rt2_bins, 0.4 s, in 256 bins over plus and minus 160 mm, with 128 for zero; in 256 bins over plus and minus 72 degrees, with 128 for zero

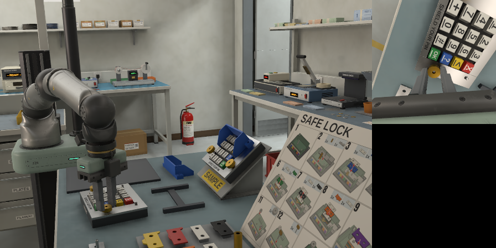R 745 180 52, 0 0 -100, -56 83 0, 24. Base. Camera 1634 119 428, -94 28 -21, 29 96 -3

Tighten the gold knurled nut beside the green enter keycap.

0 128 128 128 128 128 130 164 128 128 128
